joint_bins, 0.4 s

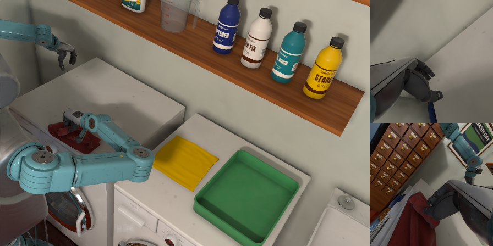R joints 81 31 -94 106 93 -21 -25, 419 68 901, 2 42 -91, 7 90 42, 0, tips 18 34 124, 22 52 126, 3 47 125. L joints 119 47 -121 85 74 -50 56, 641 317 976, 1 0 -100, -99 -14 0, 46, tips 15 -17 125, 21 -77 125, 4 -78 125. Torso joints 272. Base. Camera -278 -843 1982, 65 35 -67, 58 -81 14

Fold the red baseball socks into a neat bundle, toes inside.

117 134 141 124 162 117 82 93 125 88 142 131 168 140 127 163 135 128 128 128 128 128 128 128 122 128 128 128 128 128 128 128 128 128 128 128 128 128
